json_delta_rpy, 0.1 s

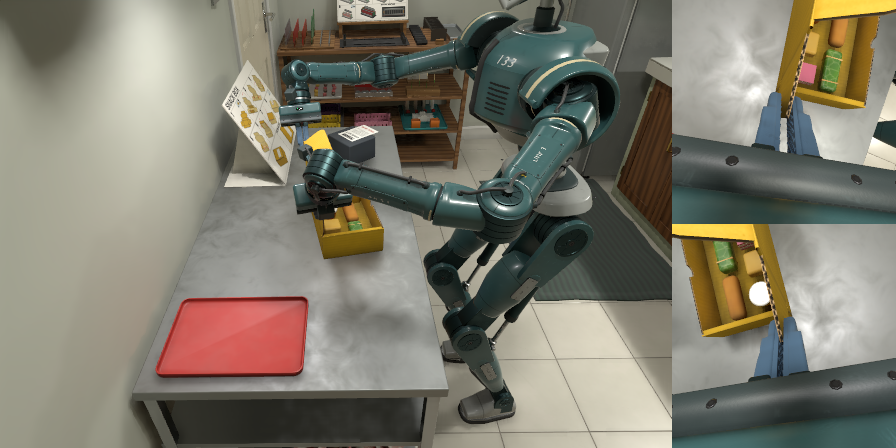R 573 -96 964, -5 57 -82, 100 5 -3, 2. L 542 214 967, 4 -58 -82, -99 -12 4, 8. Base. Camera 551 1046 1533, -4 -81 -58, -100 7 -4

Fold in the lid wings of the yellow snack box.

{"right": {"grip": 0.00}, "left": {"grip": 0.00}}
